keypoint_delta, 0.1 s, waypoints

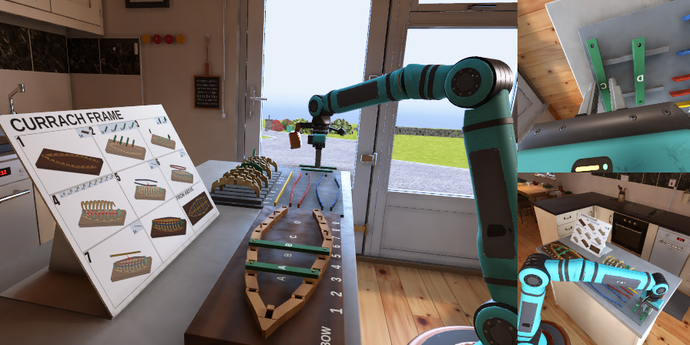R 242 278 1340, 0 100 0, -21 0 -98, 21. Camera 309, 1 23 97, 100 -3 0

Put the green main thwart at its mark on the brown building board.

R500506500502500503500500494
